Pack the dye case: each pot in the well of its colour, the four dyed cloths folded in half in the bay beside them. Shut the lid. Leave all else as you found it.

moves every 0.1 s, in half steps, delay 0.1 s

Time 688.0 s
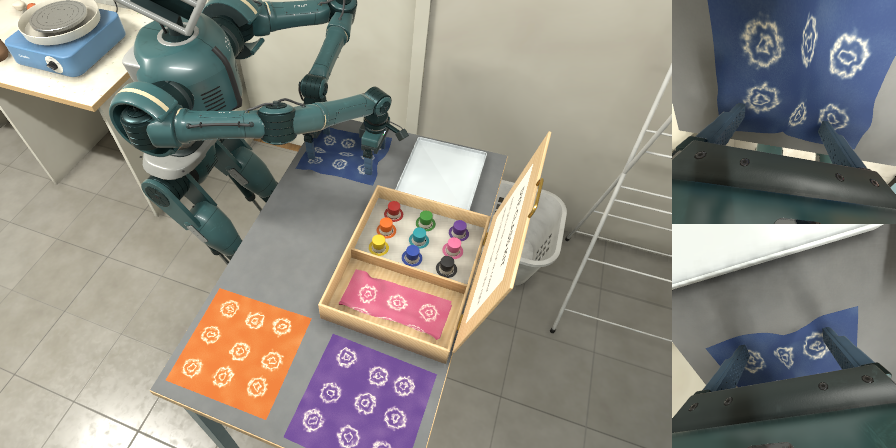C553 R517771519500600501461501408103e457697478 L475770536501600500461500408103e495702608

R501506498499500502507 L500506500500500500507
hold
R499508502500500500500
L499504502
R500506500
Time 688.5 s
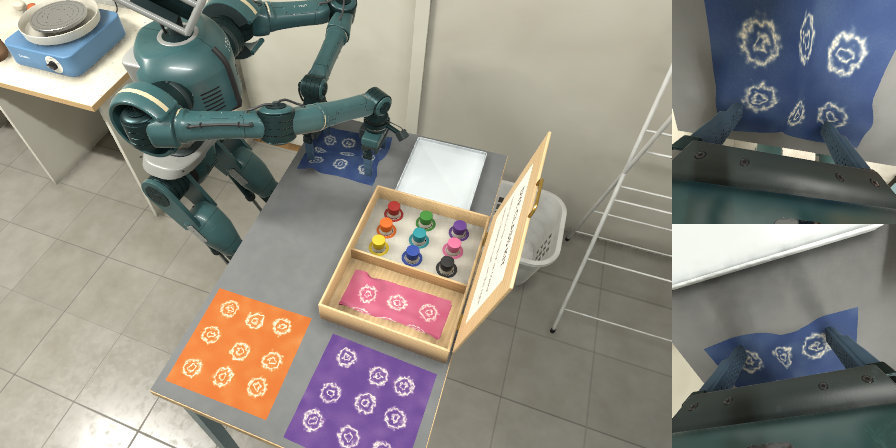C553 R517771519500600501461501408110e457697478 L475770536501600500461500408110e495702607

hold
L500506500
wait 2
R499498502 L499498502
R499492502 L499492502
R500486500 L500486500
R501484498500500500460 L501484498500500500460
R500490500500500500460 L501490498502498501460
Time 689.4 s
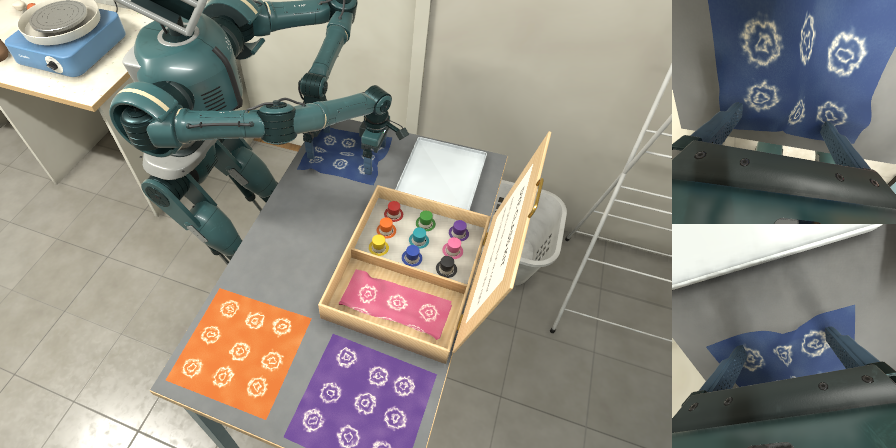C553 R517769519500600501461501408110e457696478 L475769536501600500461500408110e495701608

R500498500500498500460 L501498498502498501460
R499500502500496500460 L499500497500496500460
R501500504500494500460 L497500495500494500460
R501502504500494500460 L498502493500494500460
R501502504500494500462 L498502493500494500460
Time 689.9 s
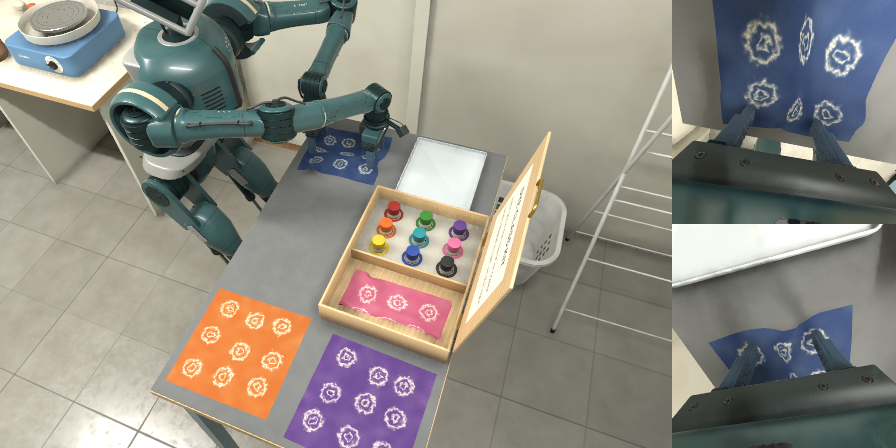C553 R517768520500600501464501407070e457695478 L475767535501600501464501407074e495701607

R501502504500494500500 L497502495500492500467
R501500504500492500500 L497502495500492500500
R499502504500492500500 L498502493500494500500
R499502504 L498500493500496500500
R499502502500496500500 L499500497502496501500
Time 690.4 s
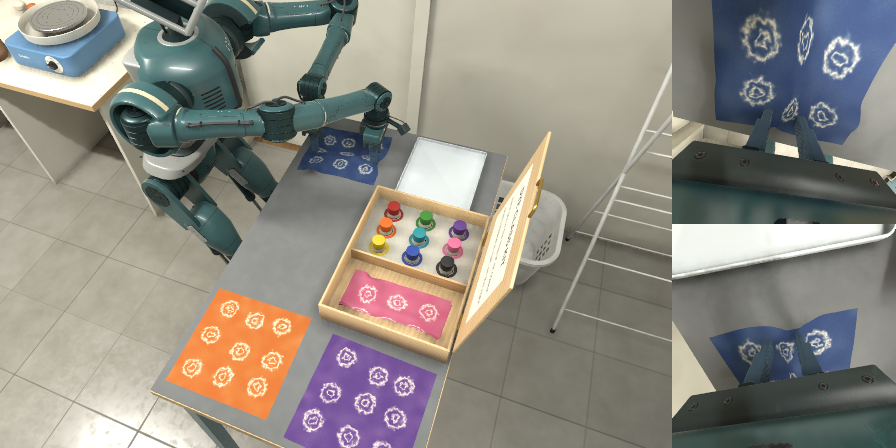C553 R517768521500600500470500405032e457696479 L474768534500600501470501405032e496702605

hold
R500500500
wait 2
R500504500 L500504500
R500510500 L498512499
R500516500 L498516499
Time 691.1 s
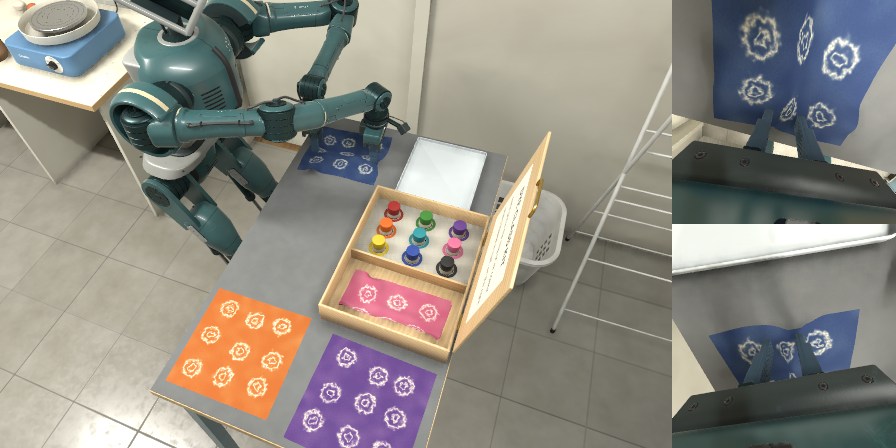C553 R517769521500600500471500404032e457696479 L474768533500600502471502404032e496702604

R500518500 L500516500
R500516500 L500514500
R500514500 L502514501
R500512500 L502510501
R500510500
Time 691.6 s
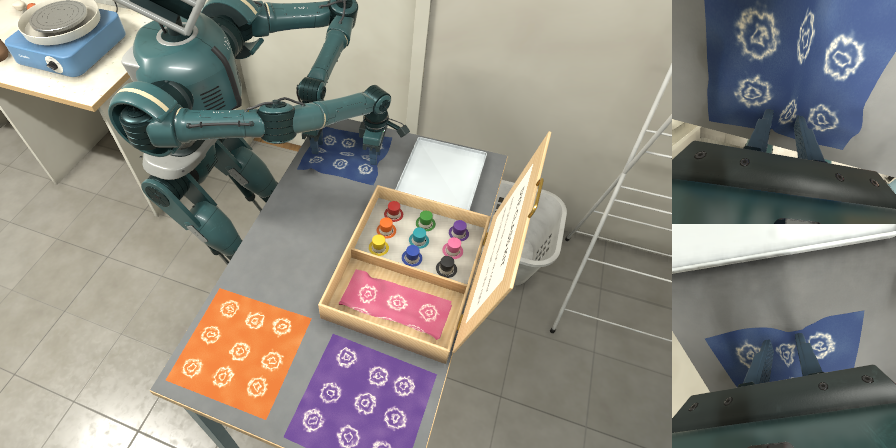C553 R517771521501600500471501404032e457698480 L474770533501600501471501404031e496703604

L502508501
R500508500 L502506501
hold
hold
R500506500 L502504501
hold
hold
R500508500 L500506500
R500508500499500502494 L500506500500500500495
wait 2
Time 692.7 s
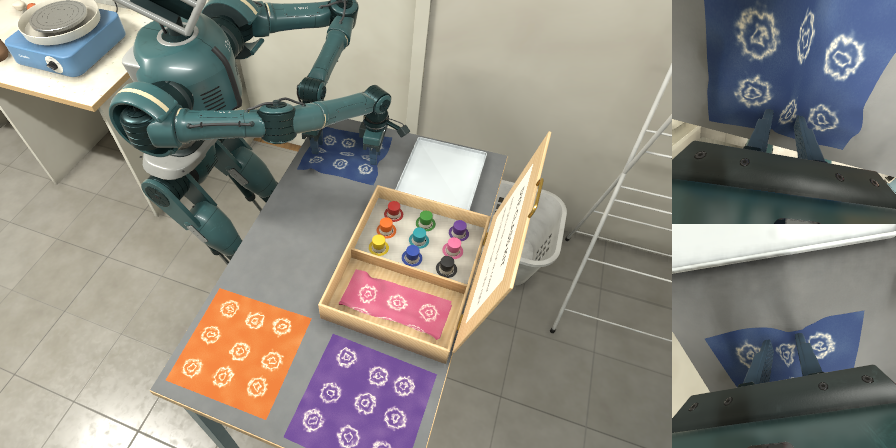C553 R517771521500600500471500404032e457698480 L474770533500600501471501404028e496703604

R501508498500500500500
R501508498500500500494 L501506503502500501494
hold
R500506500
hold
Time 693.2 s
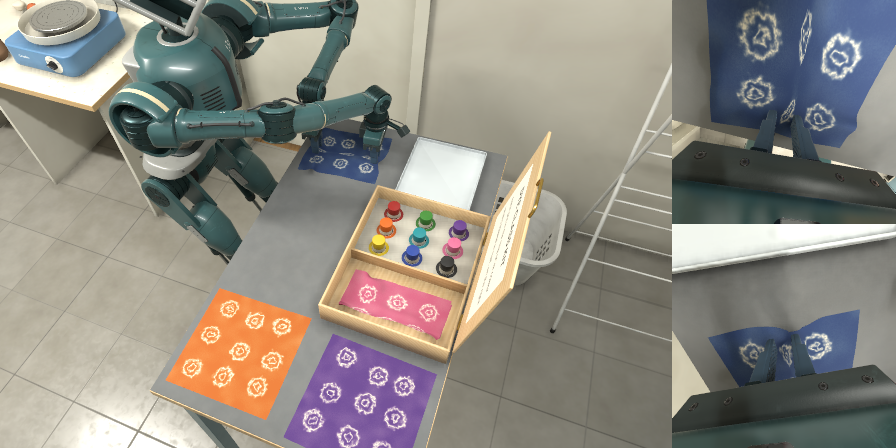C553 R517771521500600501471501404022e457698480 L474770533500600500471500404022e496703604

R500508500500500500494 L501506503502500501494
hold
hold
R500506500
R500506500499500502494 L501508503502498501494
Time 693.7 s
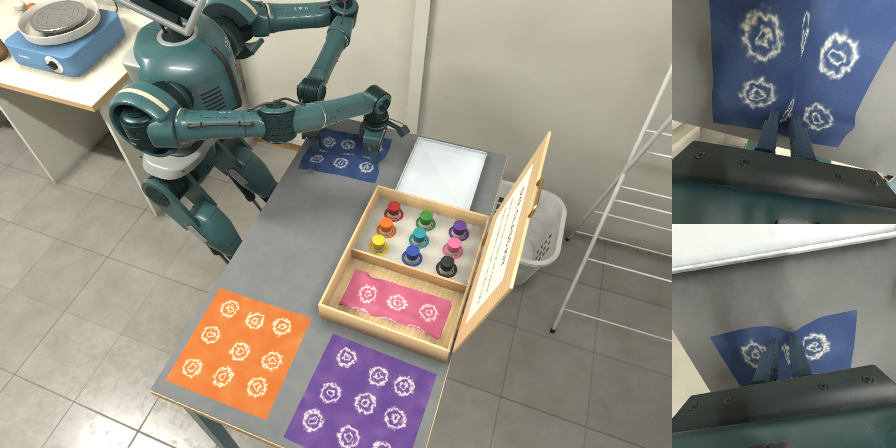C553 R517771521501600501471501404016e457698480 L474770533500600500471500404017e496703604

hold
R500508500 L501506504502500501500
hold
R501508498500500500497 L501506503502500501496
R501508498500500500497
R501508498500500500497
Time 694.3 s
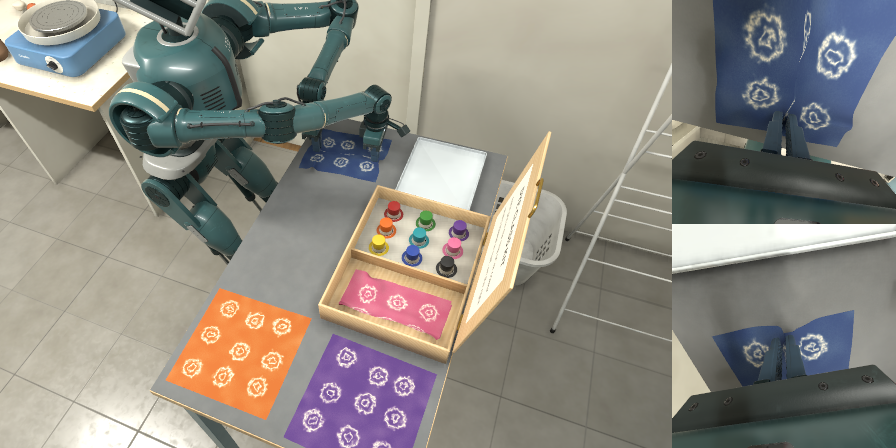C553 R517771521500600501471501404007e457698480 L474770533500600501471501404005e496703604

hold
R500506500 L501506503502500501495
hold
R500508500
hold
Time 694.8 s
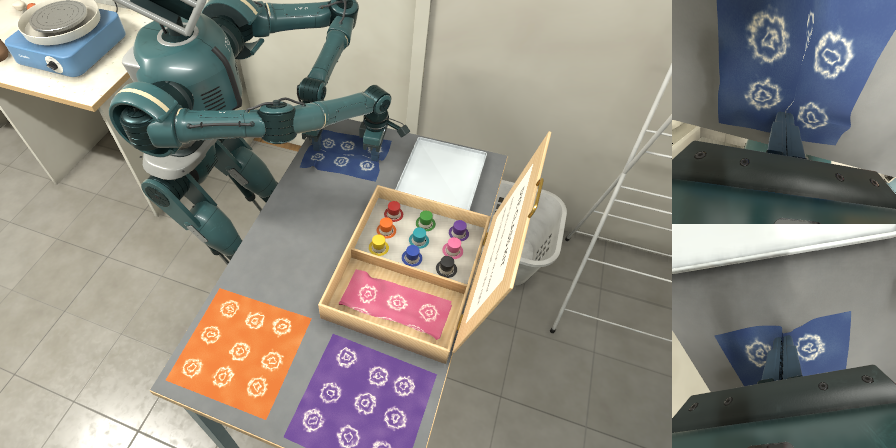C553 R517771521500600501471501404002e457698480 L474770533500600501471501404000e496703604

hold
hold
hold
hold
hold
hold
hold
R500506500
hold
R500508500
hold
hold
hold
hold
hold
hold
hold
hold
R500506500
hold
R500508500
hold
hold
hold
hold
hold
hold
hold
R500506500
hold
R500508500
hold
hold
hold
hold
hold
hold
hold
R500506500
hold
R500508500
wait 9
R500504500 L501504503
R500500500 L501500503
R500490500 L501490503
R500480500 L499480502
R501474498 L500474500
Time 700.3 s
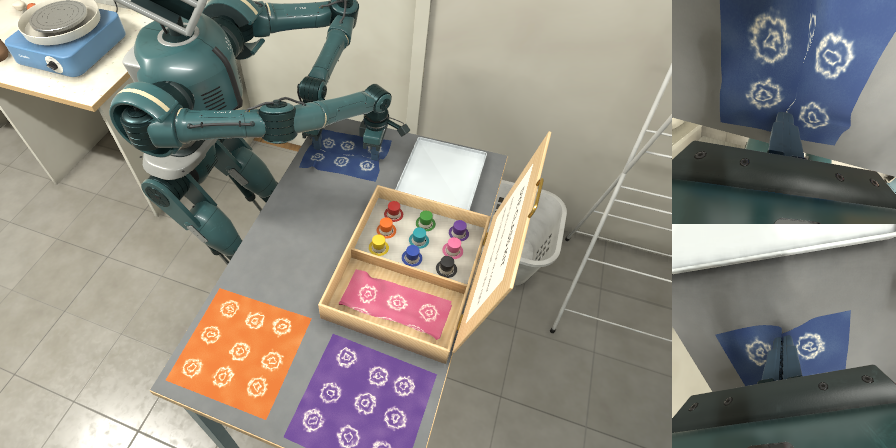C553 R518769521500600500471501404002e457697480 L474769533500600501471501404000e496703604

R500472500 L500472500
R500472500 L500474500
R500476500 L500476500
R500484500 L501484498
R500492500 L501490498
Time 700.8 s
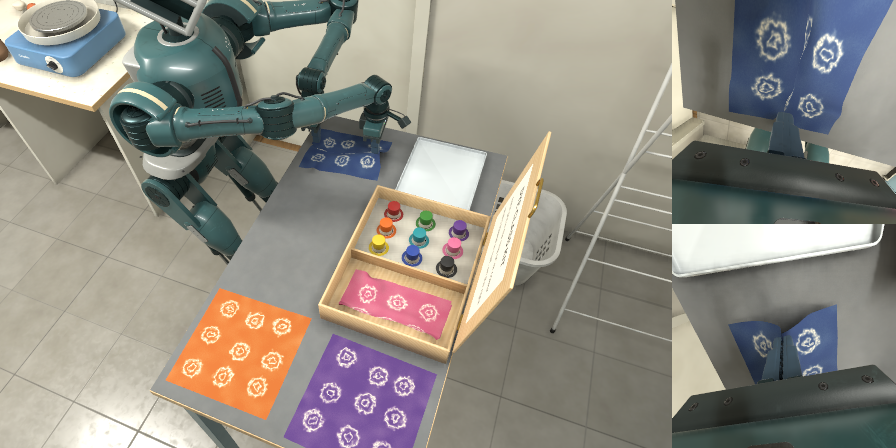C553 R517762521500600501471501404002e457693478 L474762533500600501471501404000e496699604

R500496500
hold
hold
hold
hold
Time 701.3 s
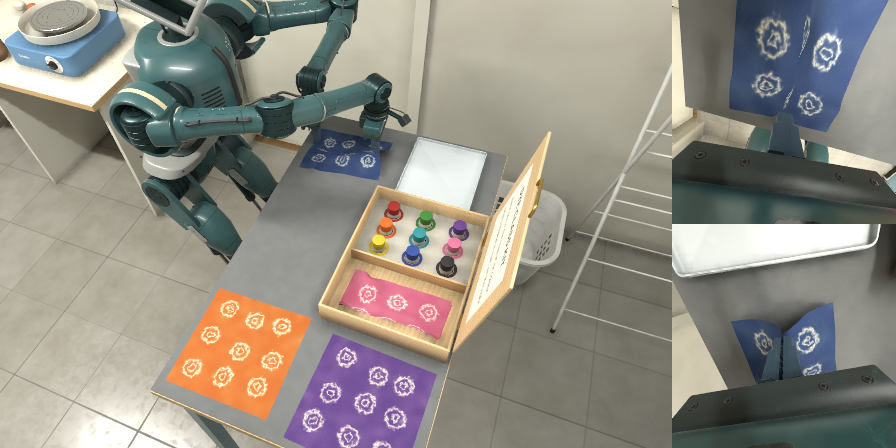C553 R517761521500600501471501404002e457692478 L474761533500600502471501404000e496699604

hold
hold
hold
hold
hold
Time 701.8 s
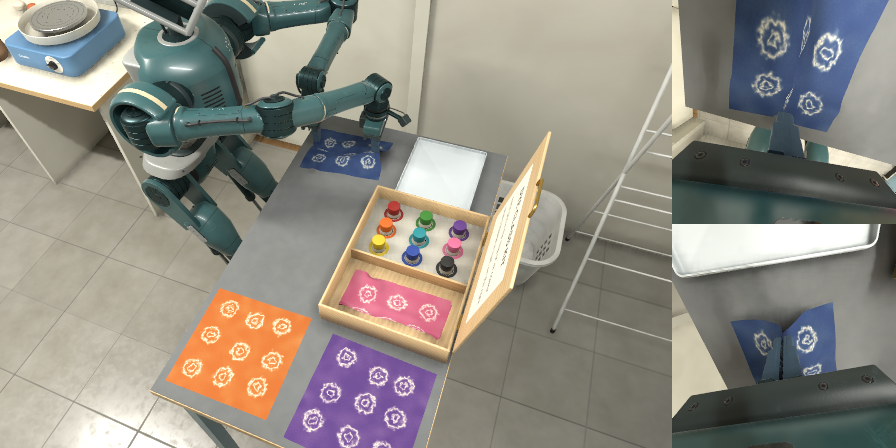C553 R517761521500600501471501404002e457692478 L474761533500600502471502404000e496699604

hold
hold
hold
hold
hold
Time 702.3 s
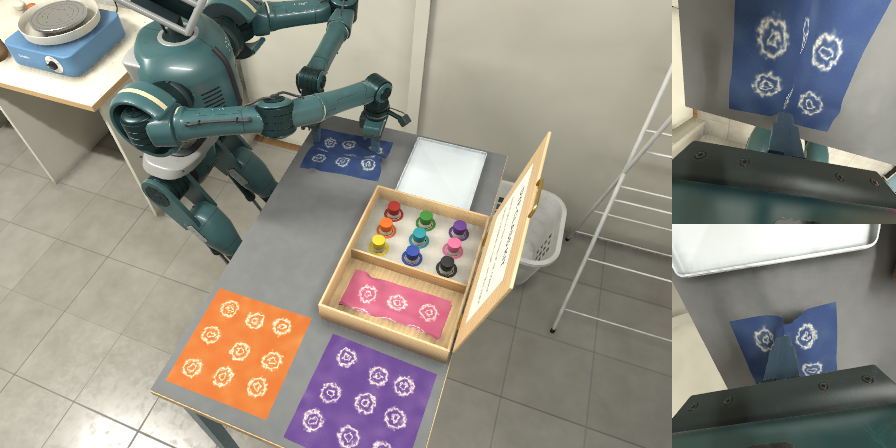C553 R517761521500600501471501404000e457692478 L474761533500600502471502404000e496699604

hold
hold
hold
R500500500500500500540 L500500500500500500540
R499500496500500500540 L499500497500500500540
R498502493500500500540 L498500493500500500540
